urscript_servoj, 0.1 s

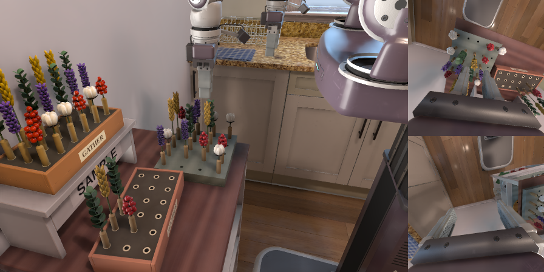R joints 26 5 32 126 0 17 -26, 284 -301 247, 0 0 -100, 0 100 0, 94. L joints -20 27 22 105 -1 27 32, 404 64 227, 0 1 -100, -19 98 1, 31. Torso joints 916. Base. Camera 196 694 511, 27 -80 -54, -95 -32 -1
servoj([0.4610, 0.0938, 0.5656, 2.1940, -0.0017, 0.2893, -0.4595]) # right
rq_move(0) # right
servoj([-0.3489, 0.4675, 0.3906, 1.8243, -0.0157, 0.4631, 0.5524]) # left
rq_move(170) # left
set_torso([0.916])
set_base([0.000, 0.000, 0.0000])

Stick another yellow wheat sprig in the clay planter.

servoj([0.4606, 0.0946, 0.5654, 2.1931, 0.0004, 0.2897, -0.4611]) # right
servoj([-0.3630, 0.4857, 0.3989, 1.8154, 0.0016, 0.4455, 0.5504]) # left
